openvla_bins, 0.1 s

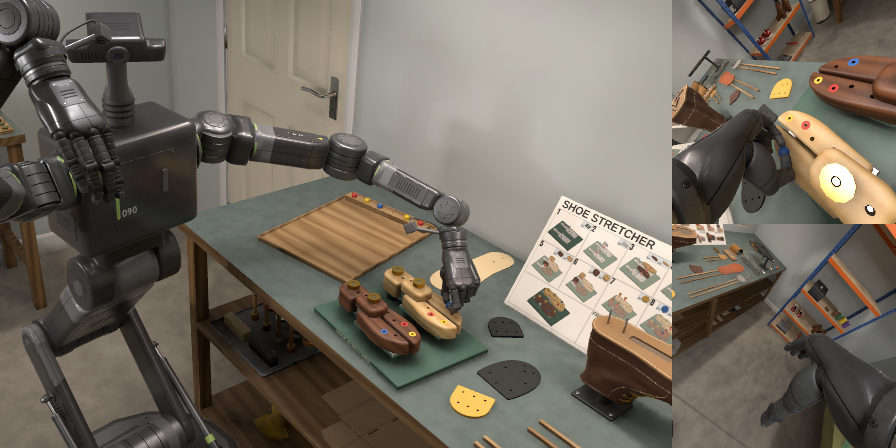R -340 -65 1021, -6 88 47, 73 36 -58, 96, tips 15 -12 123, 21 106 124, 4 106 125, -13 107 122, -28 104 102. L 259 193 1679, -6 88 48, -20 -48 86, 6, tips 17 -32 107, 18 -60 109, 7 -45 62, -10 -43 56, -22 -42 51. Base. Camera 1022, 6 -88 -47

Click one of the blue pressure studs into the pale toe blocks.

128 128 128 128 128 128 255 128 128 128 128 128 128 128 128 128 128 128 128 128 128 128 128 128 128 128 128 128 0 128 128 128 127 127 129 128 128 128 128 128 128 128 128 128 128 128 128
